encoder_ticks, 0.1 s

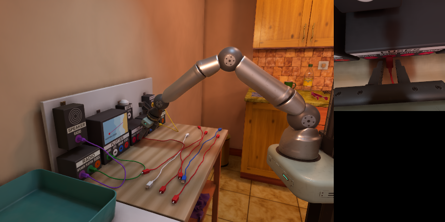R joints 9 47 -7 83 1 20 9, 734 -188 39, 48 -20 -85, -38 -92 0, 26. Torso joints 503. Base. Camera 569 856 454, 3 -96 -26, -100 -3 -1
2153,2579,1967,2988,2058,2276,2150,26,503,0,0,2048

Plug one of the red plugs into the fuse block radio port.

2153,2578,1966,2989,2058,2276,2150,26,503,0,0,2048
